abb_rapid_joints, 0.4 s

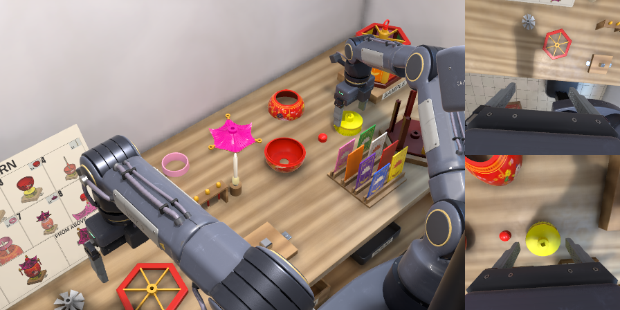R joints 28 55 -2 52 -18 64 -22, 567 -495 54, 0 0 -100, 0 -100 0, 94. L joints -17 1 -20 95 -20 84 -1, 378 320 341, 0 0 -100, 0 -100 0, 110. Torso joints 530. Base. Camera -161 541 1160, 53 -44 -72, -64 -77 -1
T_ROB_R: MoveAbsJ [27.8,55.4,-2.1,52.0,-17.7,63.7,-22.2], vmax, fine, tool0;
T_ROB_R: g_MoveTo 94.0;
T_ROB_L: MoveAbsJ [-17.2,1.0,-20.2,94.8,-19.9,83.6,-0.9], vmax, fine, tool0;
T_ROB_L: g_MoveTo 110.0;
Set_torso [530.0];
Set_base [0.0,0.0,0.0];

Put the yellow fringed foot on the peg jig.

T_ROB_R: MoveAbsJ [28.7,58.7,-2.3,51.5,-17.7,60.8,-22.3], vmax, fine, tool0;
T_ROB_L: MoveAbsJ [-17.3,0.8,-20.2,94.9,-19.9,83.7,-0.7], vmax, fine, tool0;
